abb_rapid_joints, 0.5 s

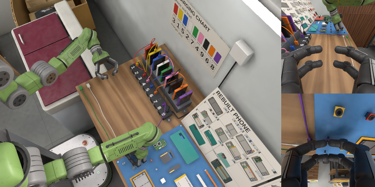R joints 5 -18 89 19 54 -150 134, 397 -257 22, -42 -8 -90, 18 -98 0, 1, tips 18 -9 131, 18 8 131, -18 6 130, -18 -6 131. L joints 25 -6 65 30 132 -148 52, 496 147 141, 2 -96 -28, -100 -2 0, 24, tips 18 20 131, 18 -20 131, -18 -20 130, -18 19 130. Torso joints 737. Base. Camera 366 -433 1172, 19 37 -91, 87 -49 -2
T_ROB_R: MoveAbsJ [5.4,-18.3,88.8,18.6,54.0,-149.6,134.2], vmax, fine, tool0;
T_ROB_R: g_MoveTo 0.9;
T_ROB_R: Set_thumb [17.9,-9.1,130.9];
T_ROB_R: Set_index [18.4,7.9,131.0];
T_ROB_R: Set_middle [-18.4,6.2,130.4];
T_ROB_R: Set_ring [-18.4,-6.4,130.5];
T_ROB_L: MoveAbsJ [25.0,-5.8,65.4,29.8,132.0,-147.8,52.1], vmax, fine, tool0;
T_ROB_L: g_MoveTo 24.0;
T_ROB_L: Set_thumb [18.5,20.4,130.9];
T_ROB_L: Set_index [18.4,-19.6,130.8];
T_ROB_L: Set_middle [-18.4,-19.6,130.5];
T_ROB_L: Set_ring [-18.4,19.5,130.3];
Set_torso [736.9];
Set_base [0.0,0.0,0.0];

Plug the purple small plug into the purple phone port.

T_ROB_R: MoveAbsJ [7.7,-18.3,89.3,17.0,57.1,-149.2,142.3], vmax, fine, tool0;
T_ROB_R: g_MoveTo 0.0;
T_ROB_R: Set_thumb [17.9,-7.0,129.8];
T_ROB_R: Set_index [18.4,4.1,128.9];
T_ROB_R: Set_middle [-18.4,2.8,128.3];
T_ROB_R: Set_ring [-18.4,-3.0,128.4];
T_ROB_L: MoveAbsJ [25.0,-5.7,65.1,29.8,131.9,-147.7,51.9], vmax, fine, tool0;
T_ROB_L: g_MoveTo 23.9;
T_ROB_L: Set_thumb [18.5,20.7,130.8];
T_ROB_L: Set_index [18.4,-20.4,130.5];
T_ROB_L: Set_middle [-18.4,-19.3,130.4];
T_ROB_L: Set_ring [-18.4,19.2,130.2];
Set_torso [738.3];
Set_base [-0.1,0.0,0.0];
